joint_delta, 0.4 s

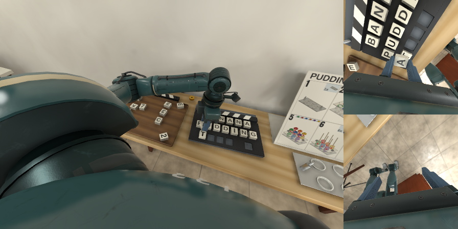R joints 89 78 -66 132 -74 106 -124, 307 -300 246, 0 1 -100, 0 -100 -1, 110. L joints 54 44 -59 109 67 -104 8, 426 203 77, -1 3 -100, -75 -66 -1, 33. Torso joints 431. Base. Head 45 47. Camera 86 56 509, 48 48 -73, 70 -71 0

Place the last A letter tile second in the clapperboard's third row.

L506434458460469521407495 B500500500
